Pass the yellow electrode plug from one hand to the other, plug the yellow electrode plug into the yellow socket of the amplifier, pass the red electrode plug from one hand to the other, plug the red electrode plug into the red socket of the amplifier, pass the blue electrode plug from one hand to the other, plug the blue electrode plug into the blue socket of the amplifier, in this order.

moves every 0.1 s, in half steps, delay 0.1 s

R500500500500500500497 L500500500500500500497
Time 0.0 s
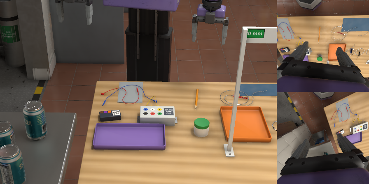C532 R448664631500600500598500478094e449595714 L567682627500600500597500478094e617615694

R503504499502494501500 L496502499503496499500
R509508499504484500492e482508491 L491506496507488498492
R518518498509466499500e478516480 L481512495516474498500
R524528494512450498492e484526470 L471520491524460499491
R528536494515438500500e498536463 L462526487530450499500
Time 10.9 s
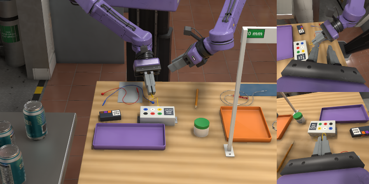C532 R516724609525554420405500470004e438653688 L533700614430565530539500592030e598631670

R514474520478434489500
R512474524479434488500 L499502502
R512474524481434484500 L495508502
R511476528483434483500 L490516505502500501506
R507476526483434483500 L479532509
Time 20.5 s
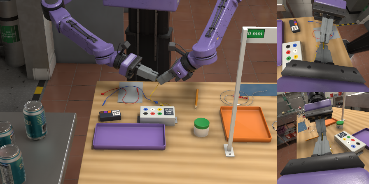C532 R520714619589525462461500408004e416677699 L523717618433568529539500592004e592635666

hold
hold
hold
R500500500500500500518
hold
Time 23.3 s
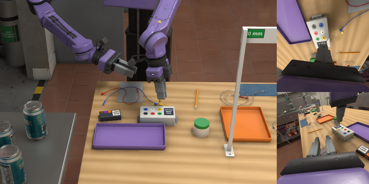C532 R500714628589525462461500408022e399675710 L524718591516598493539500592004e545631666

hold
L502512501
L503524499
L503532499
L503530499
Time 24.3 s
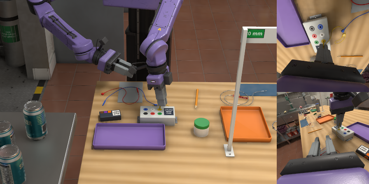C532 R500714628589525462461500408022e399675710 L525726591516599493539500592004e545636665

R500500500
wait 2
L500512500
L500516500
L502520501
L502522501
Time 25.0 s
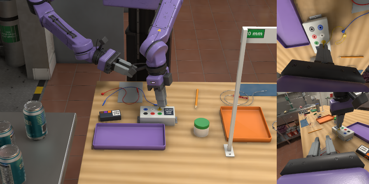C532 R500714629589525462461500408022e399675710 L525727591516598493539501592004e545637665

hold
hold
hold
L502524501
L502526501
L502528501
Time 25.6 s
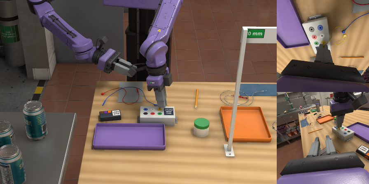C532 R500714629589525462461500408022e399675710 L525727591516598492539501592004e545637665

hold
hold
hold
hold
L502516501
L502510501
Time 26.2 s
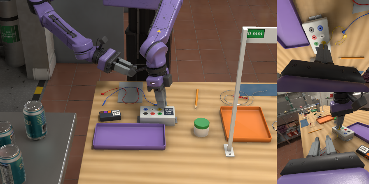C532 R500714629589525462461500408022e399675710 L524727591516598492539501592004e545638665

L502502501
L502498501
L502496501
hold
hold
L500496500500500500510
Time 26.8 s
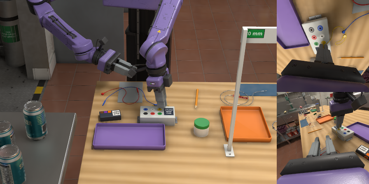C532 R500714628589525462461500408022e399675710 L524727591516599493539500592004e545637665

hold
hold
hold
hold
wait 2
R501504503497508507500 L501488503e508492497
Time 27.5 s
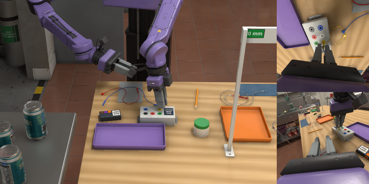C532 R500714628589525462461500408022e399675710 L524727591516599493539500592014e545637665

R502510505493516517500 L501472503
R505518510488532530500 L501444503501500503500
R507524516484544537500 L501426509504500506504
R503526520483556538500e528394451 L502424529510500523500
R500530522486562535500 L504442555519500544504
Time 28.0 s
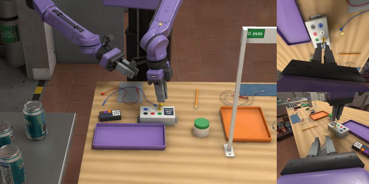C532 R501718630573536443444485419022e399662706 L524717592513599494539500592018e549627666

R497532525497564529500 L505460571525500557500
R500534528508564518500 L503470574527500562504
R501534530522564504500 L499472573528500565500
R500536532533564492500 L499470573528500565503
R502538533545562483500 L500470571527500562500
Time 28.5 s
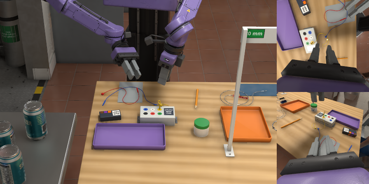C532 R501725636532548419415477453022e414655695 L525708607469594513539500592029e576618669

R506538535549558480500 L503470570527500558500e616530516
R508530529541546482500 L504476555522500547500
R506522522531532486500 L504482538517500534500
R502512512518516492500 L501490520510500519500
hold
